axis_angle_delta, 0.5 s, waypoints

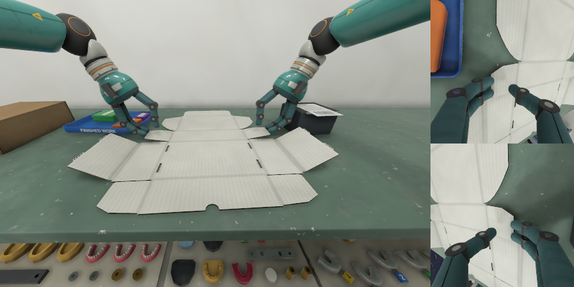R 601 -148 900, -3 45 -89, 6 -89 -45, 24, tips 0 -19 145, 12 22 148, -12 22 148. L 582 192 898, 3 -45 -89, 5 -89 46, 24, tips 0 19 145, 12 -22 148, -12 -22 148. Base. Head 0 30. Camera 198 0 1062, 87 0 -50, 0 -100 0

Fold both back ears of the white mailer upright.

right position: -0.2 2.5 3.1; rotation: -1.00 -0.05 0.07 5.9; gripper: 0.6; index: 0.0 -0.9 -0.3; middle: 0.0 -0.9 -0.3
left position: 0.1 -2.5 3.2; rotation: 1.00 0.07 -0.05 6.0; gripper: 0.6; thumb: 0.0 0.0 0.0; index: 0.0 0.9 -0.3; middle: 0.0 0.8 -0.3
